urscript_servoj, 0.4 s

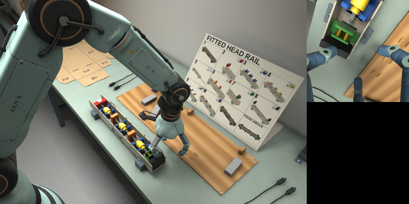R joints 25 26 110 4 40 -15, 380 -196 73, -7 1 -100, 97 -23 -7, 79, tips 0 -47 144, 41 24 147, -41 24 146. Torso joints 252. Base. Camera -44 -484 752, 57 46 -67, 61 -79 -2
servoj([0.4449, 0.4472, 1.9202, 0.0754, 0.7014, -0.2643])
rq_move(113)
set_thumb([0.000, -0.047, 0.144])
set_index([0.041, 0.024, 0.147])
set_middle([-0.041, 0.024, 0.146])
set_torso([0.252])
set_base([0.000, 0.000, 0.0000])

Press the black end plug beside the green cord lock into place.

servoj([0.4505, 0.4214, 1.9673, 0.1059, 0.6318, -0.3026])
rq_move(137)
set_thumb([0.000, -0.039, 0.146])
set_index([0.030, 0.017, 0.145])
set_middle([-0.030, 0.018, 0.145])
set_torso([0.251])
set_base([0.000, 0.000, -0.0002])
